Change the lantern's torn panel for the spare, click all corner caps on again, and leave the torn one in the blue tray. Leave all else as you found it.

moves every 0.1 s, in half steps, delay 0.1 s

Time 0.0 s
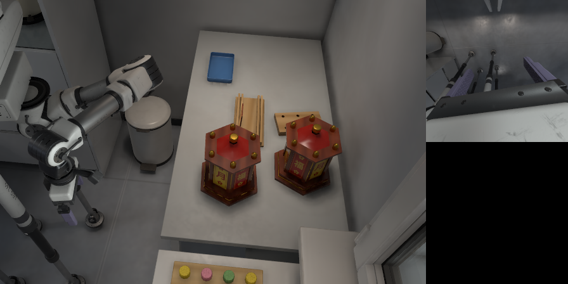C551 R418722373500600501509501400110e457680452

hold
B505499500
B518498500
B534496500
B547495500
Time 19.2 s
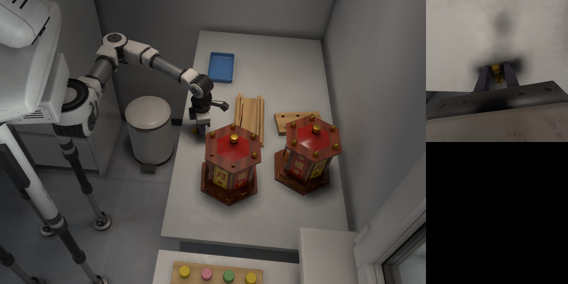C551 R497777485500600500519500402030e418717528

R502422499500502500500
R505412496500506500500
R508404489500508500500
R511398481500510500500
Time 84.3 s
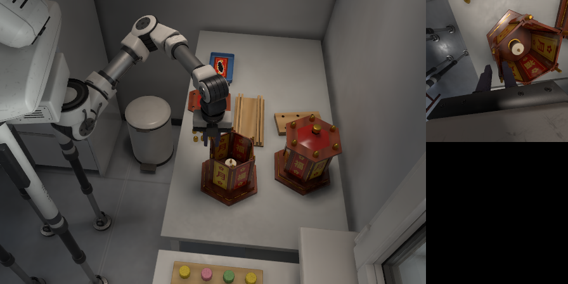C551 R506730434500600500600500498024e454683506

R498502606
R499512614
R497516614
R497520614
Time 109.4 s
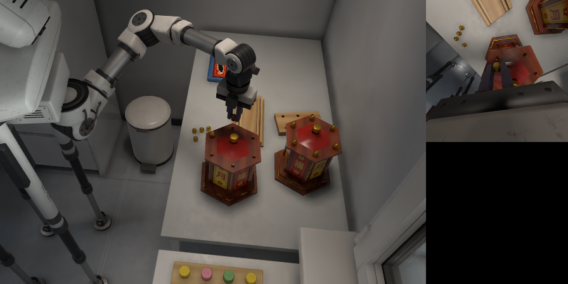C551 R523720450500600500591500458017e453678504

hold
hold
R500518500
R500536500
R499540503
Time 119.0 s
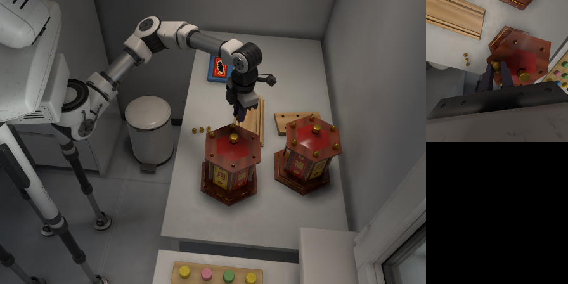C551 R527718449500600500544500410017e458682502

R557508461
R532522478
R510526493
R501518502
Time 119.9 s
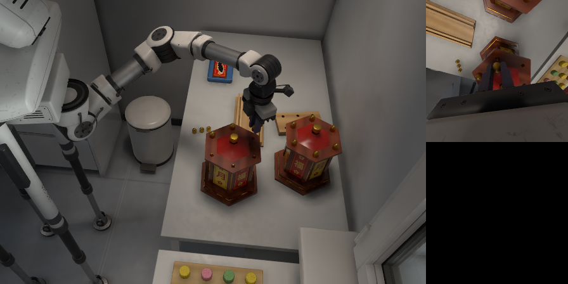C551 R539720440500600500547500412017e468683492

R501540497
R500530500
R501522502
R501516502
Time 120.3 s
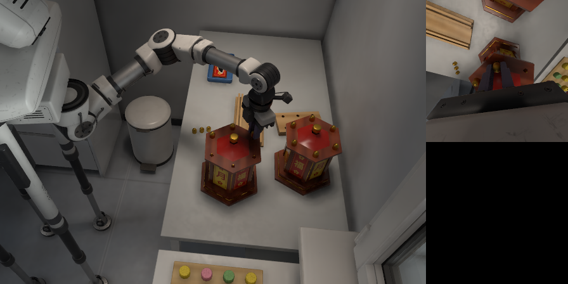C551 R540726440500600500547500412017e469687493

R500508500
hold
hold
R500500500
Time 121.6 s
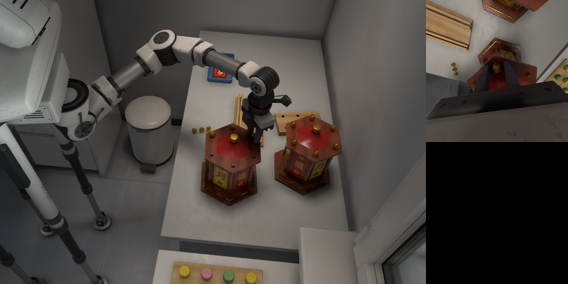C551 R540730440500600500548500412030e469688493

R500470500
hold
R500500500
R500500500500500500470
hold
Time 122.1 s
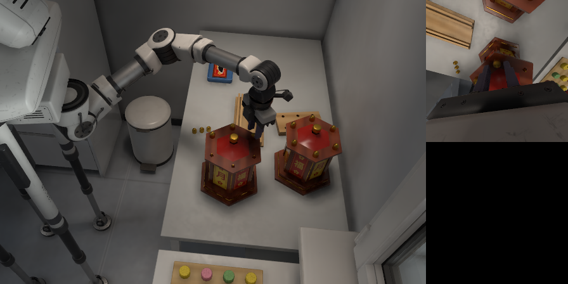C551 R540725440500600500548500412030e469686492

hold
hold
hold
hold
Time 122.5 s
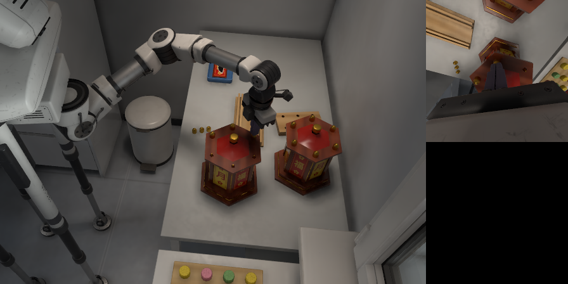C551 R540725440500600500548500412000e469686492

R500502500
R500512500
R500522500
R500524500
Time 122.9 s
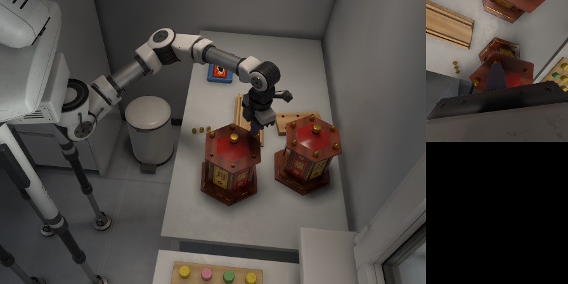C551 R540726440500600500548500412000e469686493

R500530500
hold
hold
hold
R504504503
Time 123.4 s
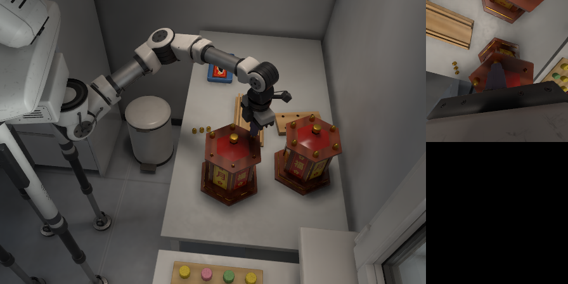C551 R539726440501600500548499412000e469686493

R501480506501502502530
R486464522500504500500
R465458543500506500500
R448480567500510500500
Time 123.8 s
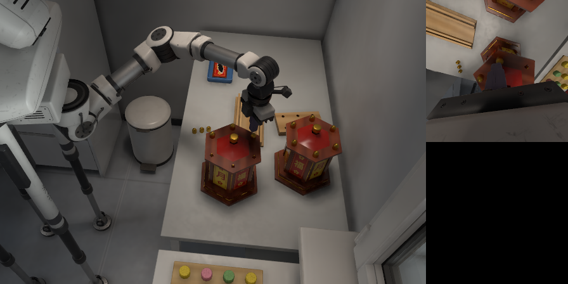C551 R537721443500600500546500411006e467685493

R439504580500512500500
R435522587500512500500
R437532586498512501500
R440544582498512501500
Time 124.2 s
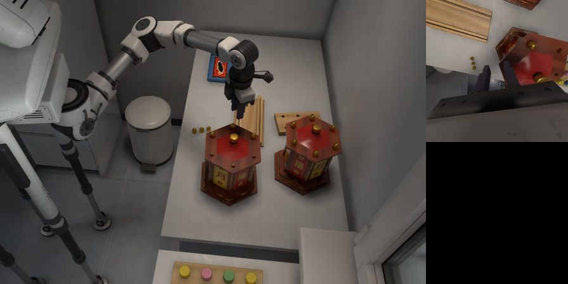C551 R525723460501600500539500408030e454686507

R442554577500512500500
R443564572501512502500
R450574566501512502500
R457584558500510500500
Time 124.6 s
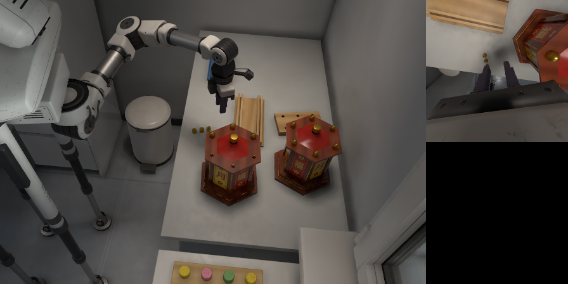C551 R513735476500600500530500405030e438694519

R463592547500510500500
R471600536500512500500
R479602526500512500500
R487590515500508500500
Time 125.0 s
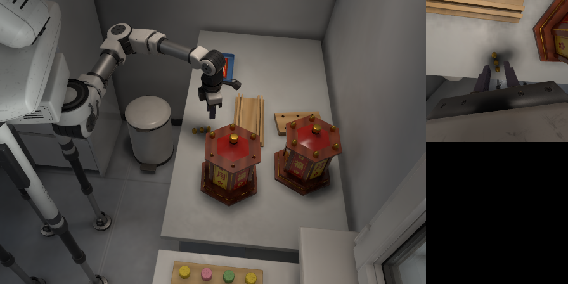C551 R505755485500600500522500403030e426705526

R495572507500504500500
R499548503
R500528500
R500512500
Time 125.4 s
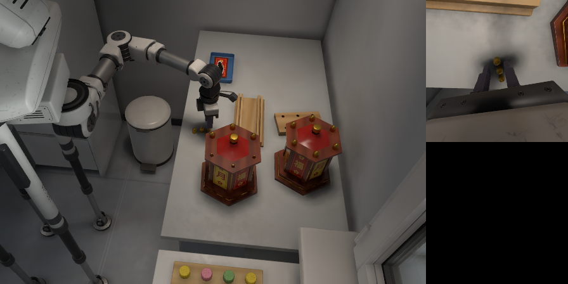C551 R504768487500600499520499402030e424713527

hold
hold
hold
R500518500
R499536498
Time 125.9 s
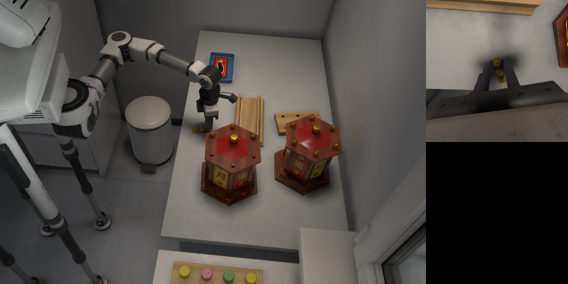C551 R504769487500600499520499402030e424714527

R499538498
R500526500
R500512500
hold
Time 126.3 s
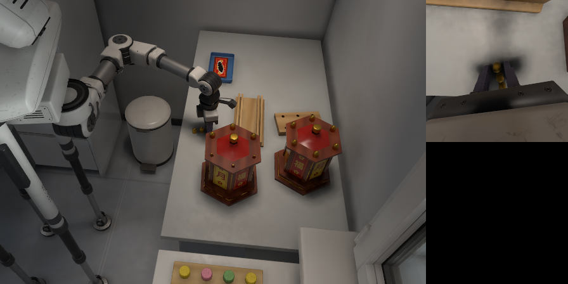C551 R504776487500600500520500402030e424717527

hold
R500500500500500500470
hold
hold
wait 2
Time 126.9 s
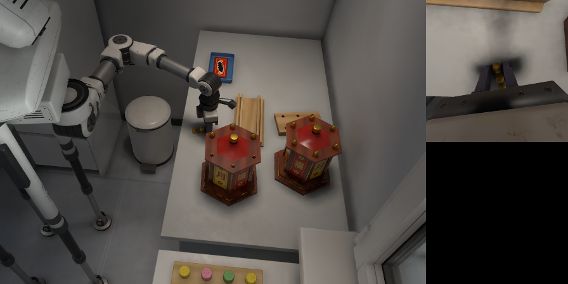C551 R504776487500600500520500402019e424718527

hold
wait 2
R500476500
R500452500500502500500
R502432499500504500500
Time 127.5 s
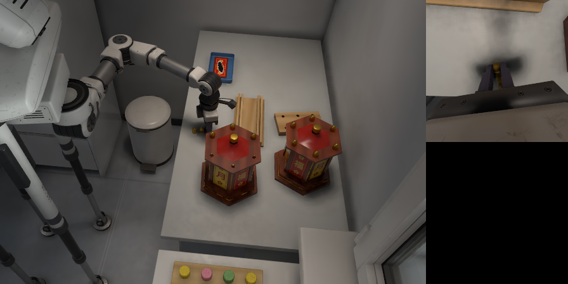C551 R504775487500600499520499402017e424717527

R503422496501506502500
R507410488501508502500
R512402479500510500500
R517402467500510500500
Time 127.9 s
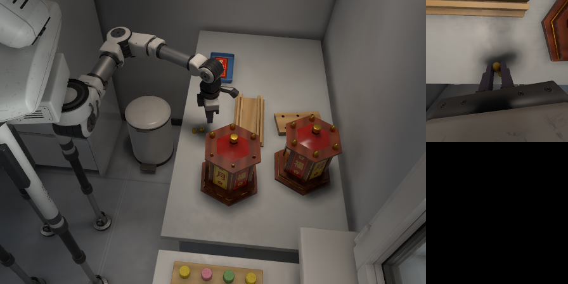C551 R505759485500600500516500401017e425708527

R522408458500510500500
R528416449500510500500
R531422441500510500500
R535430434500508500500
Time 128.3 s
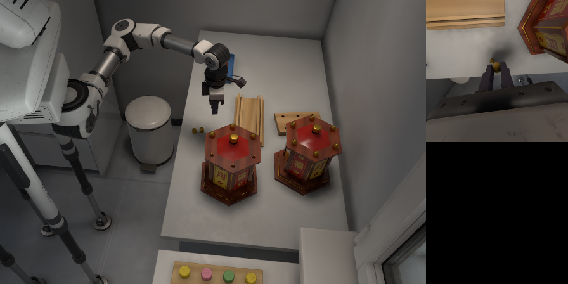C551 R509741478500600500509500400017e433698522

R539436428500508500500
R542446422500510500500
R544452417500510500500
R545460414500510500500
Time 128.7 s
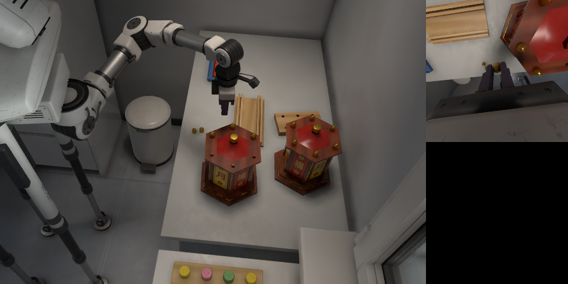C551 R518725462500600500501500400017e447690513

R547466413500510500500
R548472410499510498500
R548478410499510498500
R549486408502510499500
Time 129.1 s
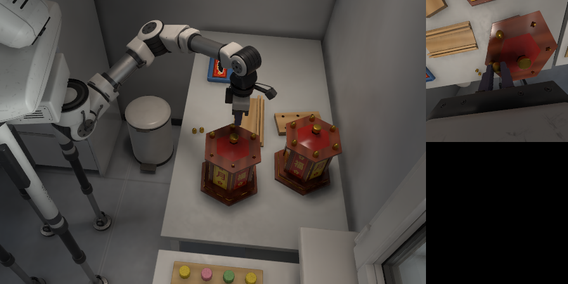C551 R527717443500600500494500400017e462685500

R548494410502510499500
R539506424
R529518446
R515524471
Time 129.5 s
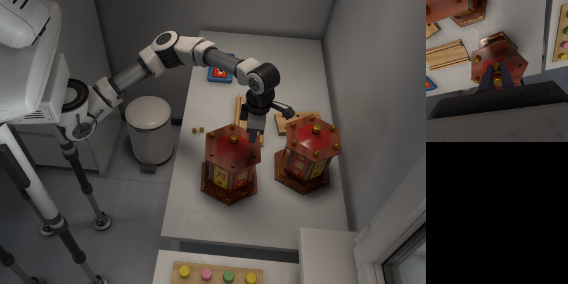C551 R536715427500600501488501401017e474683484

R506526490
R500516500
hold
hold
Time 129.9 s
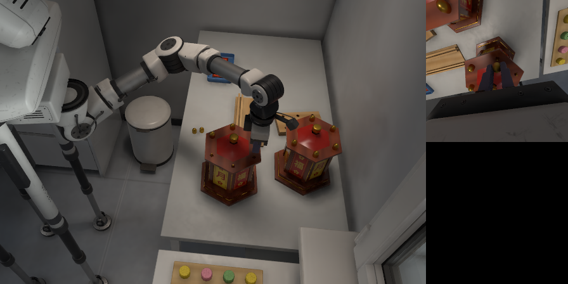C551 R539720422500600500488500401017e476685481

hold
R500518500
R499534498
R499540498
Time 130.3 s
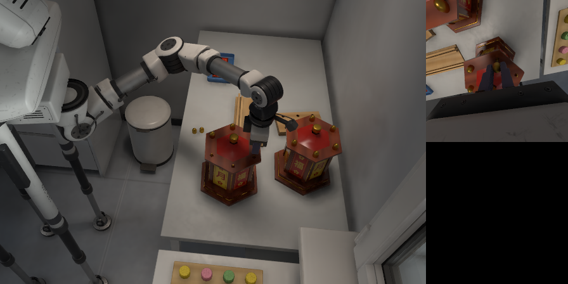C551 R539721421500600500488500401017e476686482

R500532500
R500522500
R500514500
R500508500498502501500
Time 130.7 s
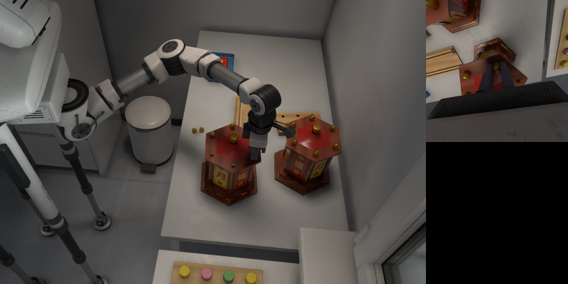C551 R539729421500600500488500401017e476689483

hold
R500500500500500500500
hold
R500500500500500500510
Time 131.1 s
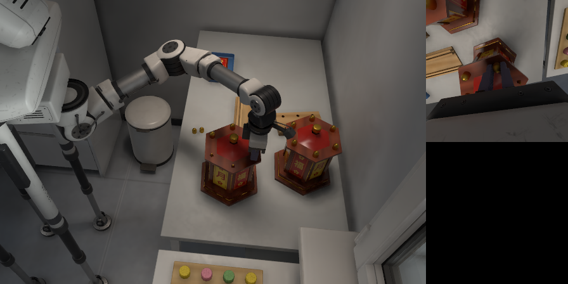C551 R539729421500600500487500401017e476690484

R500504500500500500508
R500506500500500500513
hold
hold
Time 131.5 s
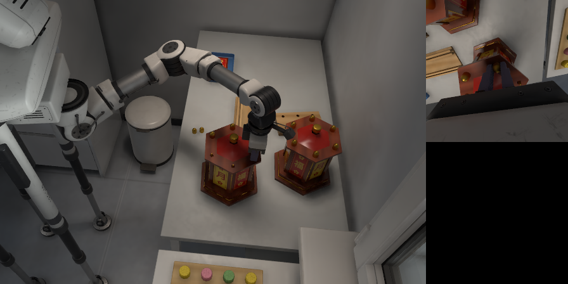C551 R539730421500600500487500401022e476690484

hold
hold
hold
R502496499
R502478499
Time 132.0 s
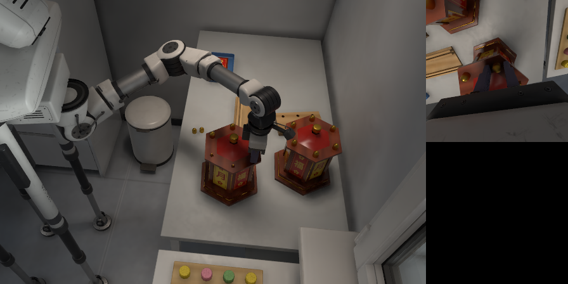C551 R539730421500600500487500401030e476690484

R502462499
R500470500
hold
hold
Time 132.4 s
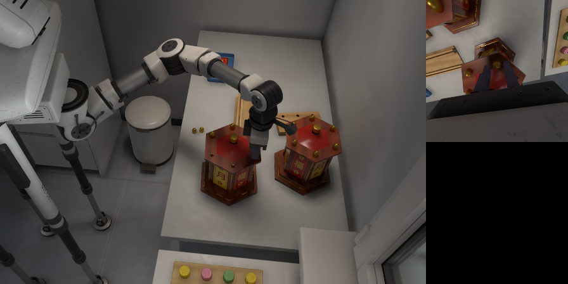C551 R539725421500600500487500401030e476688482

R501500502500500500470
hold
R500500500
hold
hold
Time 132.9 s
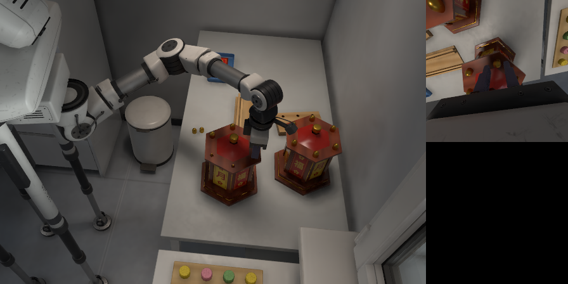C551 R539725421500600500487500401024e476688482

hold
hold
hold
R500502500
R500512500
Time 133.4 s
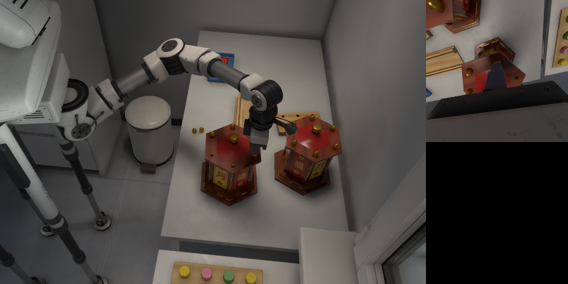C551 R539725421500600500487500401000e476688482

R500522500
R500524500
R500530500
hold
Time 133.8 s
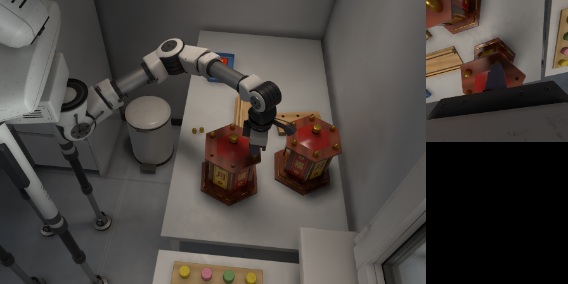C551 R539726421501600500487500401000e476688483

hold
hold
R503504501
R502478504501500502530
R494448512501496502500
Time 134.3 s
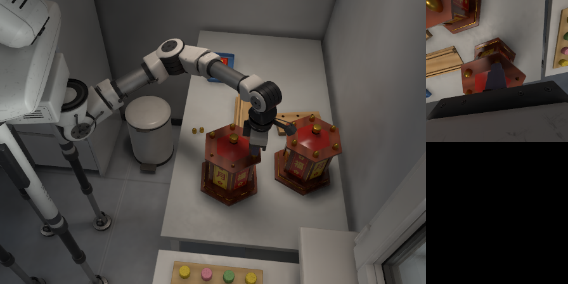C551 R539726421501600500487500401000e476688483

R482428527500494500500
R466444554500492500500e462468541
R452472576500490500500e446480568
R443496590500490500500e435496582
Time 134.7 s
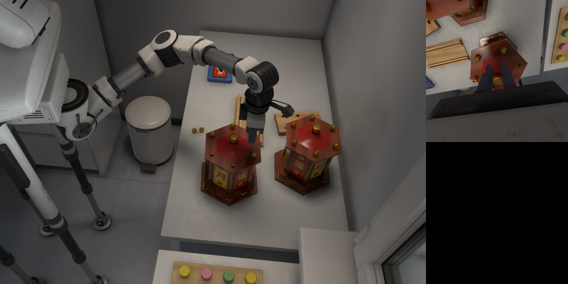C551 R534714429500600500492500400028e472682486

R441514590500490500500e433508581
R442530588499490503500
R444540587499490503500
R447546583500490500500
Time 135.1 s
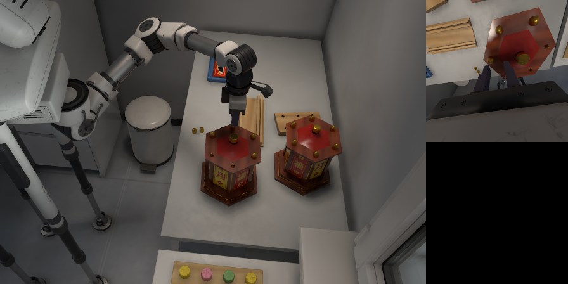C551 R522718448500600500499500400030e458683503

R448552581500490500500
R449558578500490500500
R451564574501490502500
R453568569501490502500
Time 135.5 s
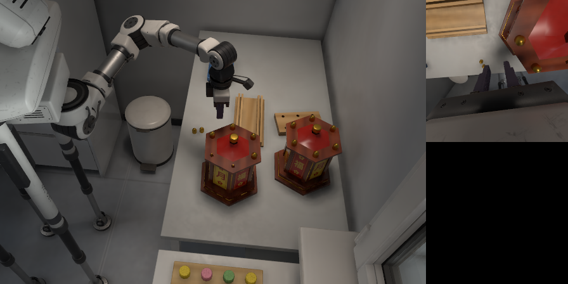C551 R512728463501600500506500400030e443691516

R456574566500490500500
R461580561500492500500
R464586555500492500500
R471592545500490500500
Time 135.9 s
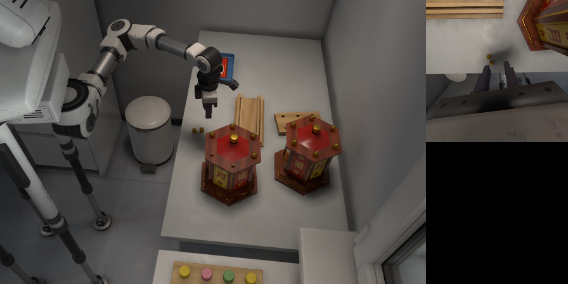C551 R503743477500600500513500401030e428700525

R477594535500490500500
R486584522
R493570512500498500500
R495546504
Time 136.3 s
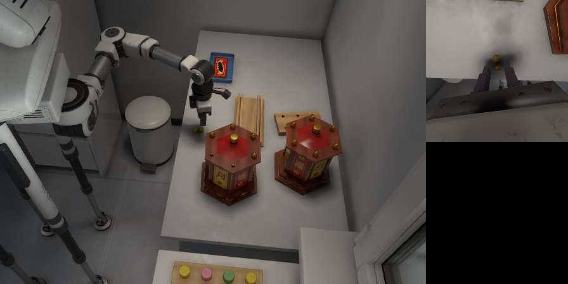C551 R498764485500600500519500402030e419711528

R498526501
R500510500
R502504499
hold
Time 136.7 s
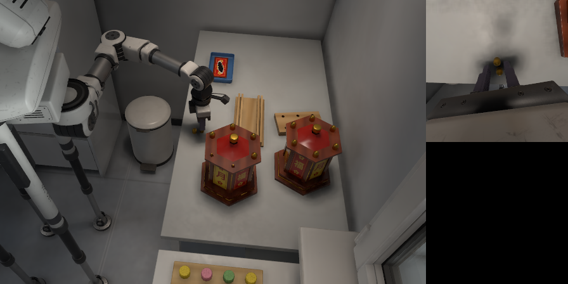C551 R497769485500600500519500402030e418714529

hold
R500518500
R500536500
R500538500
